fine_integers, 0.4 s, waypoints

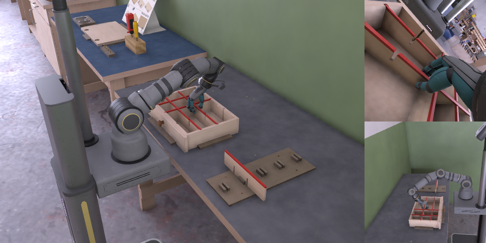R 448 187 905, 2 0 -100, -100 8 -2, 14, tips 13 26 105, 21 52 106, 6 53 105. Base. Camera -289 -1119 1778, 38 76 -53, 88 -47 -4
44751,18673,90479,-21186,22966,-171,1424,1317,2566,10497,2054,5182,10563,588,5319,10481,0,0,0

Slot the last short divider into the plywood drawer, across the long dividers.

44755,18660,90814,-21186,22966,-171,2184,1321,2186,10493,2053,5623,10568,588,5689,10561,12,11,0
